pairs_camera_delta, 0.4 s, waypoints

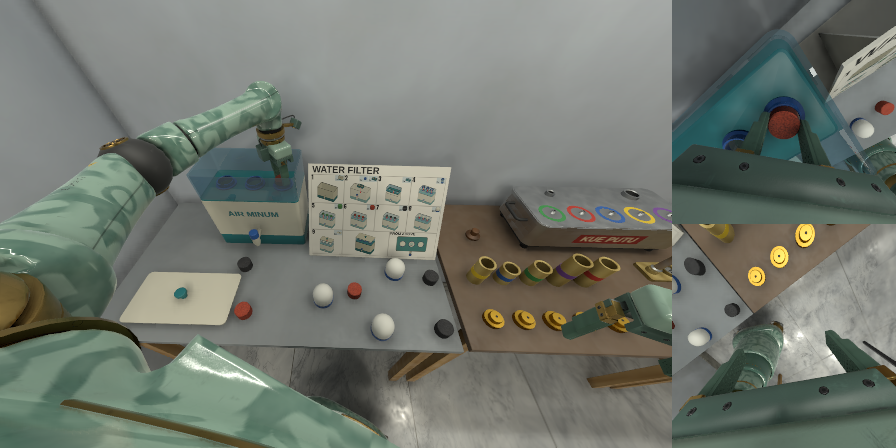R 421 183 332, 0 67 74, 91 30 -27, 110. L -163 -140 672, 1 67 74, 61 59 -53, 40. Base. Head 24 48. Camera 640, 0 -67 -74

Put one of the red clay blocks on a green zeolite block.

R: position x=+0 y=+0 z=+0 | L: position x=+0 y=+0 z=+1 grip=+11 | base forward=+0 left=+0 turn_left=+0.0
